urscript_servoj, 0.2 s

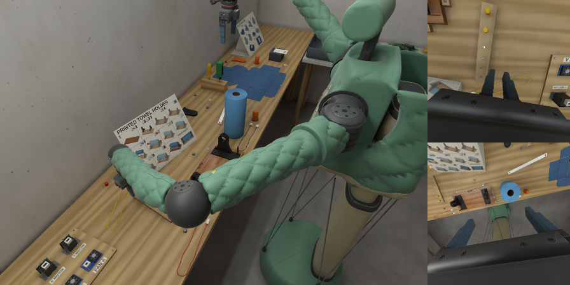R joints 119 44 -91 114 -63 98 -108, 629 -128 619, 0 0 -100, 0 -100 0, 110. L joints 90 60 -110 89 92 -76 16, 783 509 139, -13 3 -99, 21 98 0, 18. Torso joints 852. Base. Camera 146 1041 1098, 32 -67 -67, -90 -43 -1
servoj([2.0817, 0.7615, -1.5939, 1.9946, -1.1022, 1.7141, -1.8792]) # right
rq_move(0) # right
servoj([1.5660, 1.0474, -1.9232, 1.5506, 1.6033, -1.3344, 0.2794]) # left
rq_move(213) # left
set_torso([0.852])
set_base([0.000, 0.000, 0.0000])

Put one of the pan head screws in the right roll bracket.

servoj([2.0871, 0.7589, -1.5904, 1.9885, -1.0960, 1.7195, -1.8801]) # right
servoj([1.5547, 0.9538, -1.9448, 1.4793, 1.6354, -1.3225, 0.2607]) # left
set_torso([0.847])
set_base([0.000, 0.000, 0.0002])
